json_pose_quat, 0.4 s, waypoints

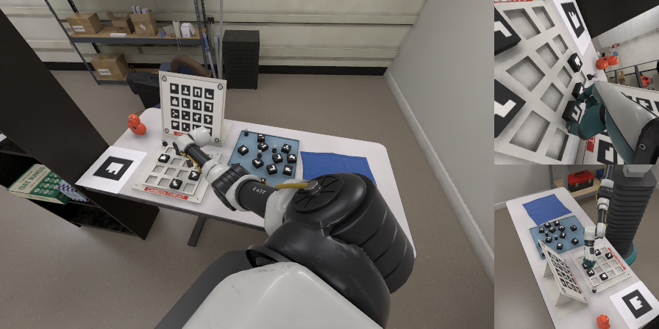R 647 -373 35, 17 -37 -91, 90 43 0, 23, tips 15 20 124, 15 71 125, 7 45 63, -10 43 56, -22 42 51. Base. Head -50 51. Camera 44 -62 732, 40 -48 -78, -77 -64 0
{"arm": {"position": [0.647, -0.373, 0.035], "rotation": [0.175, 0.522, 0.827, -0.111], "gripper": 0.023, "thumb": [0.015, 0.020, 0.124], "index": [0.015, 0.071, 0.125], "middle": [0.007, 0.045, 0.063], "ring": [-0.010, 0.043, 0.056], "little": [-0.022, 0.042, 0.051]}, "base": [0.000, 0.000, 0.000], "head": [-0.874, 0.891]}

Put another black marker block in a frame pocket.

{"arm": {"position": [0.646, -0.374, 0.053], "rotation": [0.173, 0.525, 0.825, -0.111], "gripper": 0.038, "thumb": [0.015, 0.011, 0.124], "index": [0.016, 0.085, 0.125], "middle": [0.007, 0.045, 0.069], "ring": [-0.010, 0.041, 0.062], "little": [-0.021, 0.040, 0.056]}}
